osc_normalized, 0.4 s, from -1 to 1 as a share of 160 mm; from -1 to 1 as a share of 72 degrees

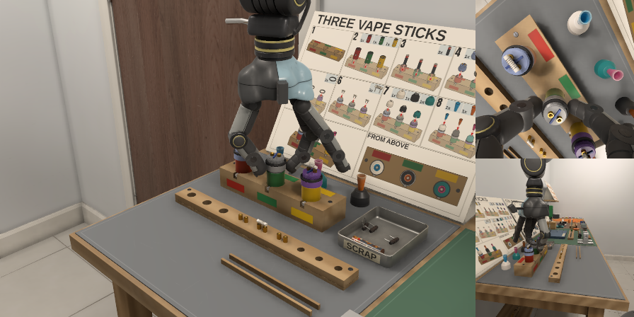R 670 207 77, 1 0 -100, 86 -50 0, 31, tips 0 -28 176, 30 109 170, 0 27 178, -30 105 172. Camera 145 -393 448, 54 73 -42, 79 -61 -3

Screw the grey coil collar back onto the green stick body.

[-0.007, -0.004, 0.000, -0.002, -0.001, 0.576, 0.43, 0.000, -0.050, 0.001, 0.000, 0.065, -0.048, 0.000, 0.033, 0.001, 0.000, 0.073, -0.055]
